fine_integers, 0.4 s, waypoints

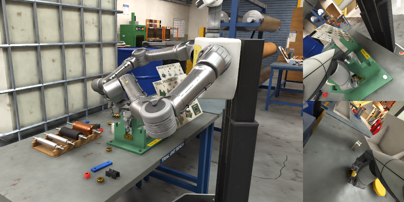R 580 -284 22, 0 0 -100, -88 -47 0, 19, tips 16 34 134, 23 69 135, 7 69 135, -11 68 132. L 433 143 97, 1 -1 -100, 55 84 0, 34, tips 14 -26 134, 25 -76 136, 7 -75 135, -11 -76 131. Base. Camera 318 1279 539, 2 -97 -26, -100 -3 2
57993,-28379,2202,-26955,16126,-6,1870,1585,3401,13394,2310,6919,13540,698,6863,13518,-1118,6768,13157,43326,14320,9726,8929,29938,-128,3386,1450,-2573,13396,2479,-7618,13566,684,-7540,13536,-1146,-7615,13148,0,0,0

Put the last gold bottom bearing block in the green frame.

57974,-28351,5493,-26953,16122,-2,375,1985,7301,11594,2155,4516,12616,631,5618,12961,-1102,6157,12957,43351,14273,17683,8940,29910,-187,3429,1428,-2494,13442,2476,-7617,13563,681,-7546,13533,-1143,-7591,13145,-2,2,0
